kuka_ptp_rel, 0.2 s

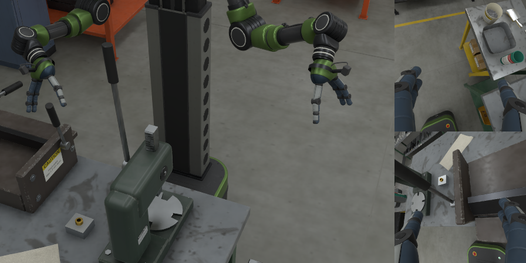R joints 9 4 98 68 -79 75, 607 -142 252, 55 35 -76, 1 -91 -41, 126, tips 0 -75 146, 12 74 147, -12 74 147. L joints 65 23 98 44 -91 95, 410 728 349, 25 39 -89, 91 -41 8, 126, tips 0 75 145, 12 -74 147, -12 -74 147. Torso joints 845. Camera 1717 857 1320, -71 -30 -64, -39 92 -1

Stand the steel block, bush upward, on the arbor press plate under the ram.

R: PTP_REL {A1 -0.05, A2 0.04, A3 0.06, A4 -0.10, A5 -0.03, A6 0.16}
L: PTP_REL {A1 -0.10, A2 -0.14, A3 0.10, A4 0.05, A5 -0.14, A6 -0.06}
L: SET_thumb({thumb_x 0.0, thumb_y -5.0, thumb_z 0.0})
L: SET_index({index_x 0.0, index_y 5.0, index_z 0.0})
L: SET_middle({middle_x 0.0, middle_y 5.0, middle_z 0.0})
